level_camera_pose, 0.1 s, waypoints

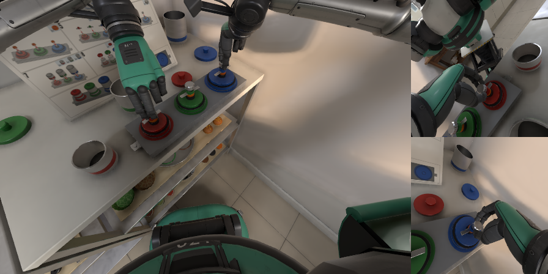R 68 257 421, -1 100 7, 1 -7 100, 19, tips 13 30 124, 24 64 125, 6 63 124, -10 42 56, -22 41 52. L -128 257 222, 3 100 -7, -38 7 92, 19, tips 16 -29 124, 24 -63 125, 6 -63 125, -10 -41 57, -21 -40 52. Base. Camera 352, 3 87 49, 100 -3 0
R517564355499600507501493600019t500500500i500500500m500500500r500500500l500500500 L468564305503600493462507592019t500500500i500500500m500500500r500500500l500500500 B500500500

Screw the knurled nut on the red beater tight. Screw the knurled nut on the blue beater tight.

R517565355503600507534492594005t504518495i498490497m499494498l501499501 L468564305503600494461507592004t500484495i499511497m500506497r500498499l500499499 B499500500
